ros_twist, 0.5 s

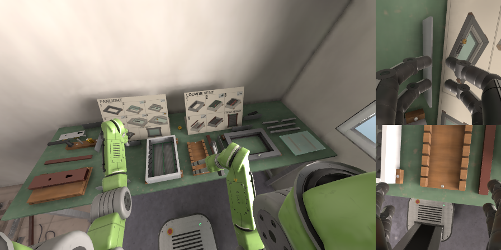R 346 -158 138, 33 16 -93, 11 -99 -13, 126, tips 18 -74 147, 18 74 147, -18 74 147, -18 -74 147. L 622 297 83, 40 17 -90, 91 0 41, 18, tips 18 17 147, 18 -17 147, -18 -17 147, -18 17 146. Base. Camera 109 -14 746, 64 -12 -76, -18 -98 0

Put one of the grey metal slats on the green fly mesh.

right_twist: {linear: {x: 0.000, y: 0.000, z: 0.000}, angular: {x: 0.00, y: 0.00, z: 0.00}}
right_gripper: {position: 0.126}
right_thumb: {thumb_x: 0.000, thumb_y: 0.000, thumb_z: 0.000}
right_index: {index_x: 0.000, index_y: 0.000, index_z: 0.000}
right_middle: {middle_x: 0.000, middle_y: 0.000, middle_z: 0.000}
right_ring: {ring_x: 0.000, ring_y: 0.000, ring_z: 0.000}
left_twist: {linear: {x: 0.001, y: 0.002, z: -0.047}, angular: {x: 0.00, y: 0.00, z: 0.00}}
left_gripper: {position: 0.018}
left_thumb: {thumb_x: 0.000, thumb_y: 0.000, thumb_z: 0.000}
left_index: {index_x: 0.000, index_y: 0.000, index_z: 0.000}
left_middle: {middle_x: 0.000, middle_y: 0.000, middle_z: 0.000}
left_ring: {ring_x: 0.000, ring_y: 0.000, ring_z: 0.000}
cmd_vel: {linear: {x: 0.000, y: 0.000}, angular: {z: 0.000}}
